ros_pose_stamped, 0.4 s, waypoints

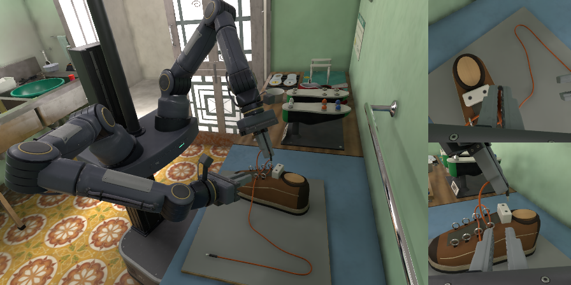R 566 -82 186, 23 93 -27, 97 -19 16, 14. L 589 21 212, 50 -27 -82, -44 -90 3, 5. Base. Camera 877 -568 672, -54 65 -53, 80 58 -11
right_pose: {position: {x: 0.5660, y: -0.0824, z: 0.1858}, orientation: {x: -0.585, y: -0.543, z: -0.504, w: 0.331}}
right_gripper: {position: 0.0142}
left_pose: {position: {x: 0.5887, y: 0.0206, z: 0.2124}, orientation: {x: 0.930, y: -0.213, z: 0.289, w: 0.080}}
left_gripper: {position: 0.0051}
base: {forward: 0.0000, left: 0.0000, turn_left: 0.000}

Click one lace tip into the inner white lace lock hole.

right_pose: {position: {x: 0.5728, y: -0.0747, z: 0.1820}, orientation: {x: -0.624, y: -0.509, z: -0.499, w: 0.320}}
left_pose: {position: {x: 0.5981, y: 0.0362, z: 0.2006}, orientation: {x: 0.967, y: -0.122, z: 0.220, w: 0.029}}
left_gripper: {position: 0.0002}
base: {forward: 0.0000, left: 0.0002, turn_left: 0.000}
